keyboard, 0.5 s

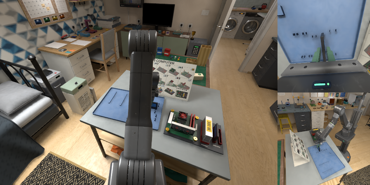R 95 678 670, 0 100 0, 29 0 96, 21. Base. Camera 744, 0 65 76, 100 0 0

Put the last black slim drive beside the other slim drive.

> f1 x21
